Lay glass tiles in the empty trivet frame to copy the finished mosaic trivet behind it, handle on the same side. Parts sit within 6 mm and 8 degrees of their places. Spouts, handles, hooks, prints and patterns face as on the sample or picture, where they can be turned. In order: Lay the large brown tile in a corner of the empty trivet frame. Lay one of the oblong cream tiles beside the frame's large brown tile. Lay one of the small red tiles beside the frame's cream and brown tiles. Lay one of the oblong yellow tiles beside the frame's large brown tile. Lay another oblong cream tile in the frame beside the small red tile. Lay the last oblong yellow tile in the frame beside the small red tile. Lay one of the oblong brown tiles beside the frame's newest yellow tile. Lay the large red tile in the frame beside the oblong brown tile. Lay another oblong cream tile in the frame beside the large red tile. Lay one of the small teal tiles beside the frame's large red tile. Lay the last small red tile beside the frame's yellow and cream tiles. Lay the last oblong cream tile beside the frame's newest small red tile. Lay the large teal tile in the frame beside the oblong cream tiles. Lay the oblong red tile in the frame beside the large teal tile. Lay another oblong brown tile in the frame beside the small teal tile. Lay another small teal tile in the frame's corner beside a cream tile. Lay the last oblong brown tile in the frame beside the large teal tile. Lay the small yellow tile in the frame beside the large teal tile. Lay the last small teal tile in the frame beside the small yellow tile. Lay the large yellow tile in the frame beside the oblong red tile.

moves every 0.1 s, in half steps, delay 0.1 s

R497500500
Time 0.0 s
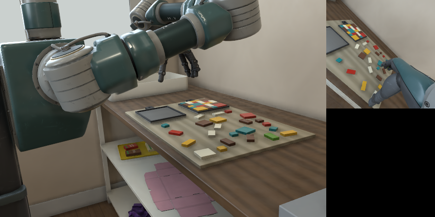C515 R510539494500600499583501555096t515488623i521606624m504606625r487607622l472604602e538494413

B501503499
B503509498
B507519495
B511529493
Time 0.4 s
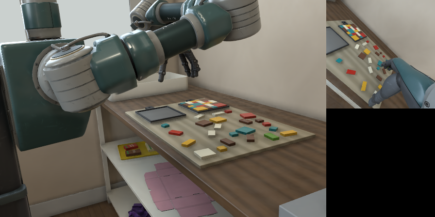C515 R510539495499600500584501555096t515488623i521606624m504606625r487607622l472604602e538494413

R495500507 B515539490
B517548489
B520555486
B522560485
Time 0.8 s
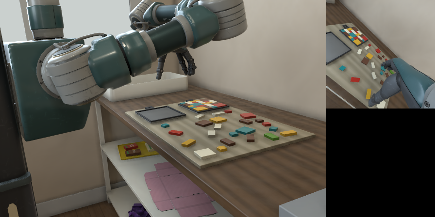C515 R508539510499600499585501553096t515488623i521606624m504606625r487607622l472604602e534494426

B524563484
B525566484
B525568483
B525569482
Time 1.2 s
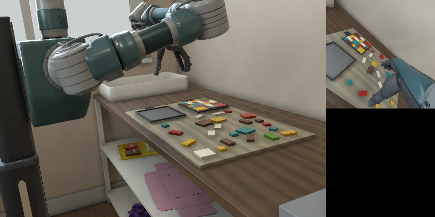C515 R506539533499600499587501549096t515488623i521606624m504606625r487607622l472604602e529494447

B525567483
B524564484
B522559485
B520554486
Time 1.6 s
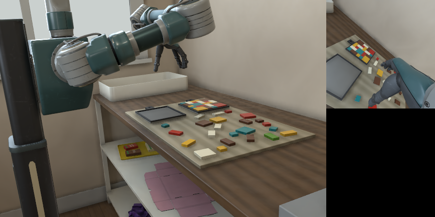C515 R505539558499600499590501544096t515488623i521606624m504606625r487607622l472604602e524494471

B518547488
B515539490
B511530492
B507521494
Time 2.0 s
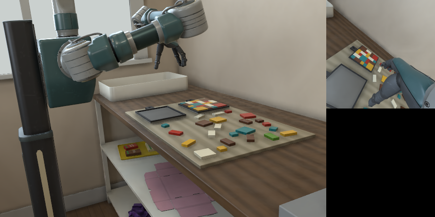C515 R506539574499600499591501541096t515488623i521606624m504606625r487607622l472604602e521494488

B503511497
hold
hold
hold
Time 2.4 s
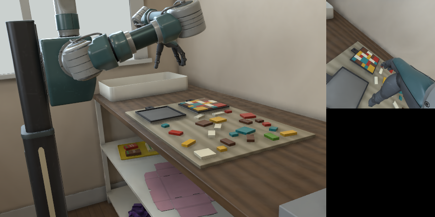C515 R505539578499600499591501541096t515488623i521606624m504606625r487607622l472604602e520494493

hold
hold
hold
hold
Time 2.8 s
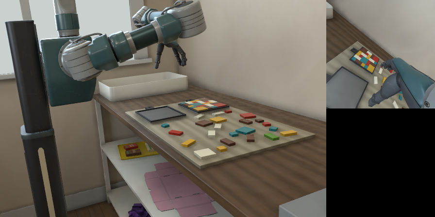C515 R506539577499600500591501541096t515488623i521606624m504606625r487607622l472604602e520494492

hold
hold
E490505
E465516
E434529
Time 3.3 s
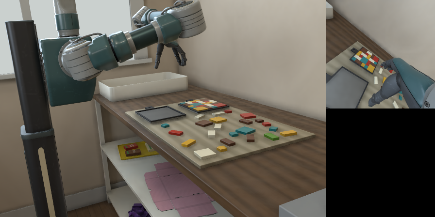C515 R506539577499600500591501541096t515488623i521606624m504606625r487607622l472604602e520494493

E412538
E412538
E435528
hold
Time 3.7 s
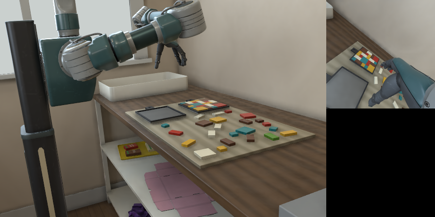C515 R506539577499600500591501541096t515488623i521606624m504606625r487607622l472604602e520494493

hold
hold
hold
hold
hold
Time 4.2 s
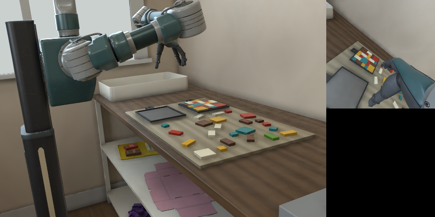C515 R506539577499600500591501541096t515488623i521606624m504606625r487607622l472604602e520494493

hold
Ri499500500m500496500
Ri497500500m500476497r500484501l500495502
Ri496500500m501449480r500456492l502471507
Ri495500500m502444456r502437465l506442492
Rm502464456r503451448l507440464
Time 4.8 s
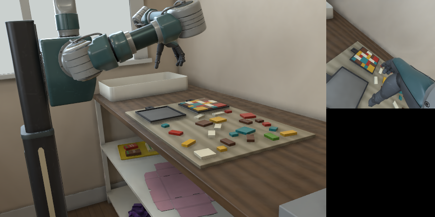C515 R506539577499600500591501541084t515488623i518605624m505568616r487577620l473587608e520494493

Rm501486471r503476456l505465455
Rr501496478l501492466
Rm500499495l500501488
Rr500501496l501500494
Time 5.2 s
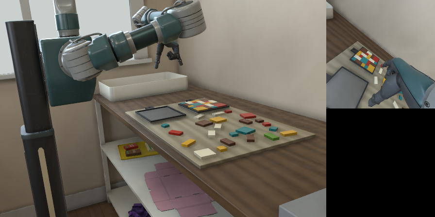C515 R506539577499600500591501541071t515488623i515605624m506544578r490540570l478539564e520494493

hold
R492504504503500505500r500500498l500500498
R486508506505502512500r500500499l500500499e503508497
R476512509509502519500e502504492
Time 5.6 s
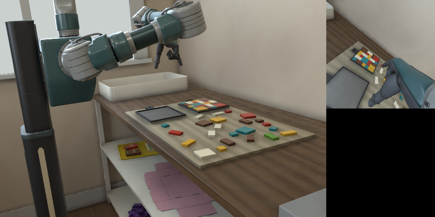C515 R505539578497600501591502541072t515488623i515605624m506544575r490540567l479539560e520495493

R469514511511504526500e503506490
R460516515514504534500e506512487
R451516516516508543500e507514485
R442512517519512552500e508518482
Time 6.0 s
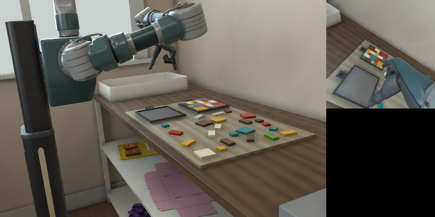C515 R498542580477597509590517539072t515488623i515605624m506544575r490540566l479539560e521496491

R435506521521516561500e509522480
R431494524523518568500e510524476
R431482526522524576500e508522473
R433466527522530584500e509526471
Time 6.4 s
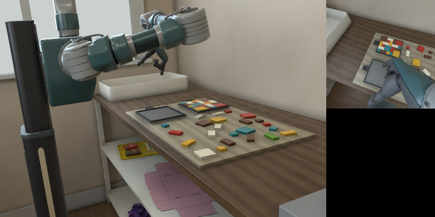C515 R484542585441576527580550533072t515488623i515605624m506544575r490540566l479539560e523500487

R440452529521536593500e508528469
R452434531519540598500e508532467
R473420533517546606500e508532463
R496408532515550612500e506536466
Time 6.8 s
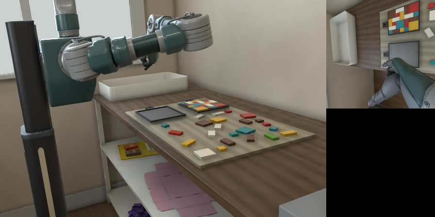C515 R472529592419523554542587526072t515488623i515605624m506544575r490540566l479539560e524504482

R522404530511552617500e505536464
R548408526508554622500e503534463
R573418521502554626500e503536465
R596434514499554630500e501534463
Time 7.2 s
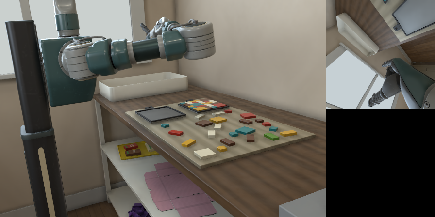C515 R480509599453462580475592529072t515488623i515605624m506544575r490540566l479539560e525510475

R611458506498554632500
R621488496496554631500
R620514486494552630500
R617542474493552630500
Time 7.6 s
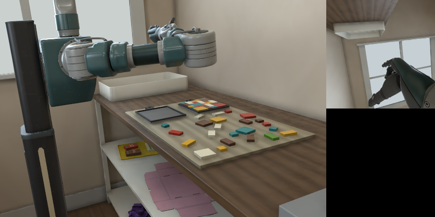C515 R506501600529455585424543549072t515488623i515605624m506544575r490540566l479539560e525515468

R608570463493552628500
R599590454492554625500
R585606443493556622500e494528473
R571614434493558615500e493522468
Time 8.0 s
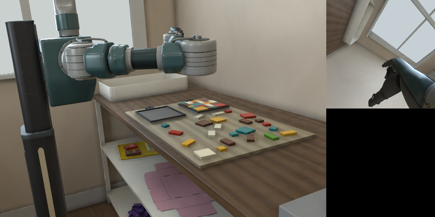C515 R530519591576510564438479576072t515488623i515605624m506544575r490540566l479539560e524520461

R556620423494560611500e492516472
R541618417494564605500e493514470
R527612414495564597500e492514472
R516596417496562587500e491510474
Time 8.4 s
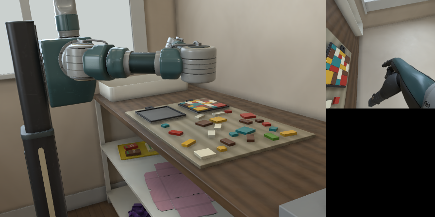C515 R541545573565570530503458591072t515488623i515605624m506544575r490540566l479539560e523524455

R504586422495560576500e493508477
R498572426496556566500e491510481
R491558434495550557500e493506483
R489548442495544549500e493506483
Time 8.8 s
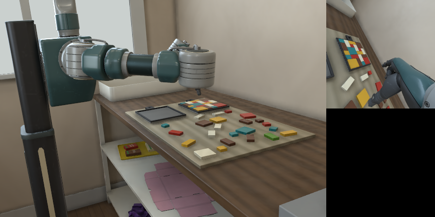C515 R540563556529595509557476579072t515488623i515605624m506544575r490540566l479539560e521527450

R488536452494538538500e495504484
R487528462495532530500
R490520472495524522500
R491512482498516514500
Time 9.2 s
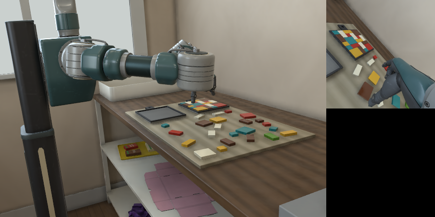C515 R537571546505600501579496561072t515488623i515605624m506544575r490540566l479539560e520528447

R494506492498508508500
hold
hold
R497498501
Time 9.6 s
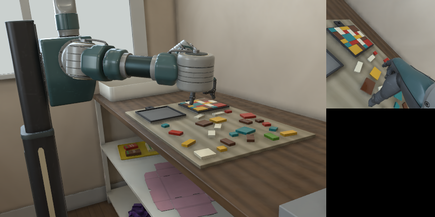C515 R536572544500600500582500557072t515488623i515605624m506544575r490540566l479539560e519528447

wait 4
R496498501
hold
hold
hold
R497500501t500502501i500492502
R497504501t500507502i500487502
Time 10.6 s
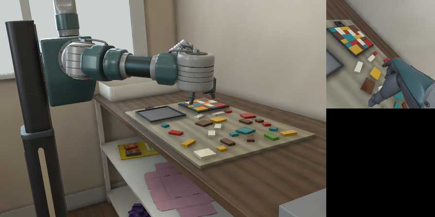C515 R536572544500600500582500557072t515488623i515605624m506544575r490540566l479539560e519528447

R497514501t500512501i500484497
R496524501t500513501i500488494
R497536503t500510500i500489487
R497544503i500493489
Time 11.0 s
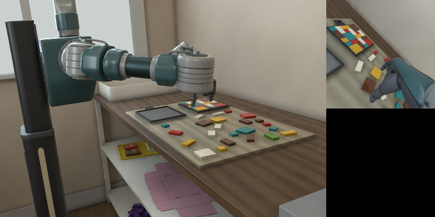C515 R536575544500600500582500557052t515498625i515588622m506544575r490540566l479539560e519529447

R497548501t500502497
R498548499t500505493i500497494
R498544499t500510485
R497536501t501512490i500497499m500500499e497514497
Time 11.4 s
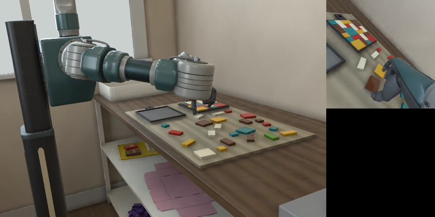C515 R536584544500600500582500557041t515505623i515580611m506544575r490540566l479539560e519534447

R497524503t501513500i502489496m500500497r500500498l500500498e499504496
R497514501t499497501i500500499m500499500r499500500l500500499
R497506501t500500495i500501499m500500501l500500501
Rt500497492i499507501r500500501l500500501
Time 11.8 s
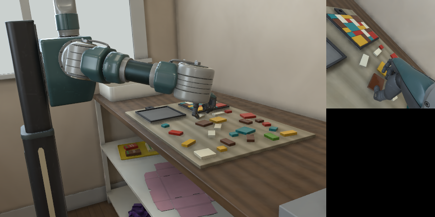C515 R536590544500600500582500557024t516518617i517572607m506544573r490540565l479539559e518536447

R497500501
Rt500499497
hold
R498502499
R499506497
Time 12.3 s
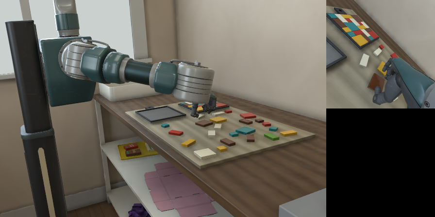C515 R536590544500600500582500557031t516515608i516579608m506544575r490540566l479539560e518536447

R499510496
R497510497
R497510497
R497510497
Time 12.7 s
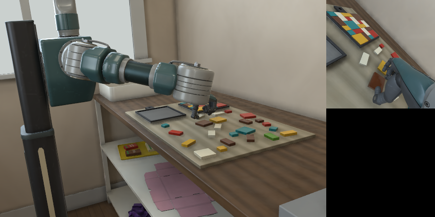C515 R536592543500600500582500557031t516515608i516579608m506544575r490540566l479539560e518537446

R499510496
R497510495
R497510497
R497510497499500502500
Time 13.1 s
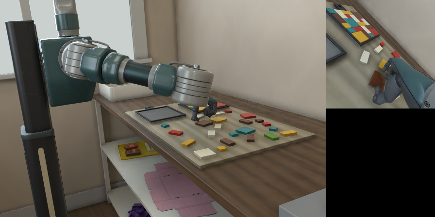C515 R536594542500600500582500557031t516515608i516579608m506544575r490540566l479539560e517538445

R499510497
R498512499
R497510501
hold
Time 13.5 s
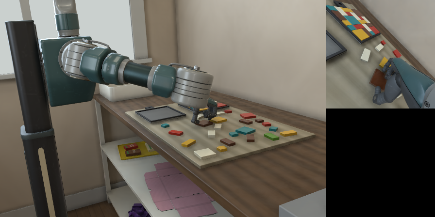C515 R536597542499600499582501557031t516515608i516579608m506544575r490540566l479539560e517539445

hold
hold
Rt501504499i501495500
hold
Rt500504499
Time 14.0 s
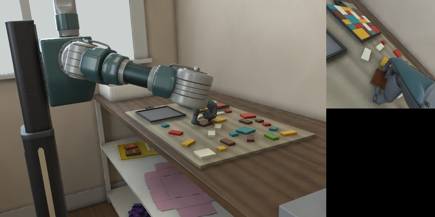C515 R536597542499600499582501557029t516516607i516577608m506544575r490540566l479539560e517539445

Rt499501500i500498499m500500499
Rt499504500i500496499m500500497r500500498l500500498
Ri501495498r500500497l501500497
R498500499t500507498i501493498m500500497
Ri501492498m500500497r500500497l501501497
Rt501508498i501491498m500500497r500500497
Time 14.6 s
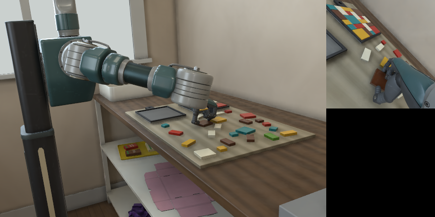C515 R536597542499600499582501557028t516517607i516577608m506544572r490540564l479539557e517539445

Rt500508498m500500497l500500498
Rt500509498i501490497m500500497r500500497l500500498
hold
R497492501t500510497i501488496m500500497r500501497l500501498
R497482503
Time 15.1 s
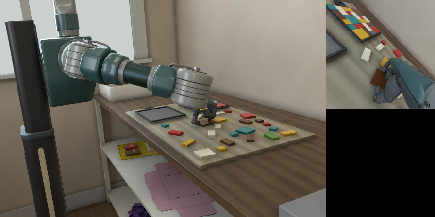C515 R536597542499600499582501557028t516517607i516577608m506544567r490540560l479540554e517539445

R489468513501502498500m500500497l500501498
R478460529r499501498
R465458552500504500500
R455464570500506500500m500501499l500501499e524498577
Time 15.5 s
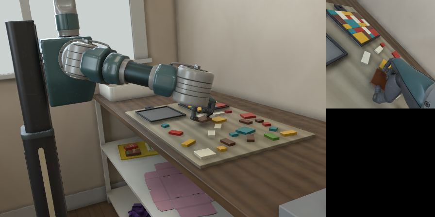C515 R534592544499600500582501557028t517517608i516577608m506544564r490541558l478541552e518538447

R444474583500506500500e524500596
R440480590500506500500r500502499e520500609
R437484593500508500500
R437486593500508500500
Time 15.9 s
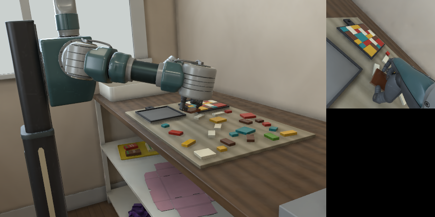C515 R524587560499600500585501553028t517517608i516577608m506545563r490542556l478542551e523538465

R437492593500508500500
R438496591500508500500e487506615
R437498593500508500500e478506617
R439500592500506500500e471504611
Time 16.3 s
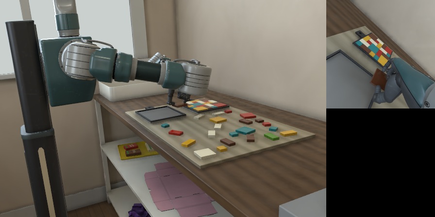C515 R512585579499600500588501548028t517517608i516577608m506545563r490543556l478542551e522540490

R441504588500506500500e465506604
R447504580500506500500e462504593
R454508567500506500500e463506576
R464510554
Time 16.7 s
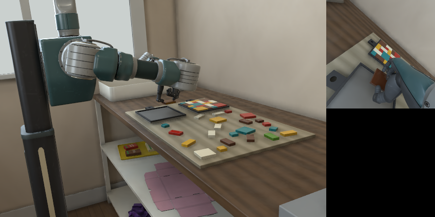C515 R501585597499600499590501544028t517517608i516577608m506545563r490543556l478542551e515541511

R476512535503504499500
R486510519
R492506506
R497502501500500500500
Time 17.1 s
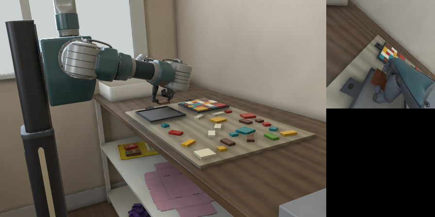C515 R496588605499600500591501541028t517517608i516577608m506545563r490543556l478542551e510542520

R498500499
hold
hold
hold
hold
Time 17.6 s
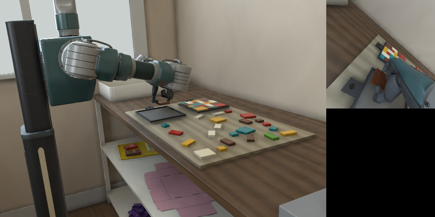C515 R495588605499600500591501541028t517517608i516577608m506545563r490543556l478542551e510542520

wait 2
R501506498502498501500
R501514498504498501500
R503518499504498499500
R502518501506498500500
R500520500
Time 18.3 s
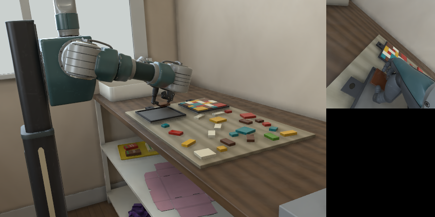C515 R496590605499600502591500542028t517517608i516577608m506545563r490543556l478542551e510544518

R498520499
R499516502
R501510504
hold
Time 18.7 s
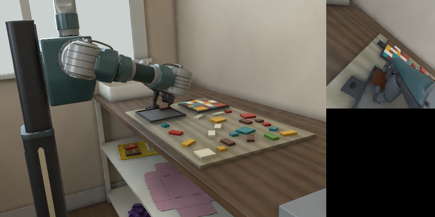C515 R496594605499600504590500543028t517517608i516577608m506545563r490543556l478542551e510546517

hold
hold
Rt499505499i501494499
Rt500500499i500499500
Rt500499500i500501500
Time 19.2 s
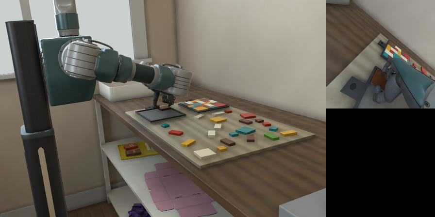C515 R496595606499600504590500543029t516517608i516577608m506545563r490543556l478542551e510547517

Rt500498500i499502500
Rt500498501i500502501
Rm500499504r500498504l501498502
Rt499499500m500500506r500499503l500499503
R498496499i500500499m500500506r500498507l501498506
